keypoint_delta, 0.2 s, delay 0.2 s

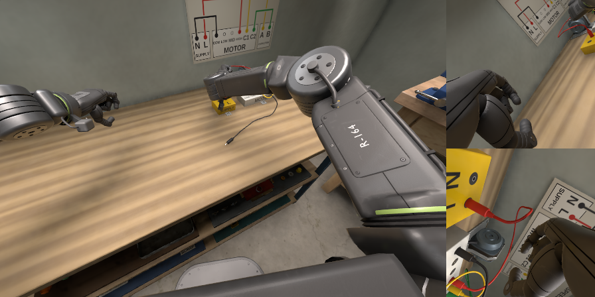R 50 323 642, 75 30 59, -62 0 79, 14, tips 14 21 90, 14 58 92, 5 36 62, -8 34 56, -18 33 50. L -301 286 363, 5 92 39, -11 39 -91, 14, tips 14 -21 90, 15 -58 92, 5 -37 63, -8 -33 55, -18 -33 50. Base. Head -8 50. Camera 451, 0 77 64, 100 0 0

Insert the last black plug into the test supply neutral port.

R504485488495527491490527498t500500500i500500500m500500500r500500500l500500500 L500500500500502496501498504t500500500i500500500m500500500l500500500 B500500500
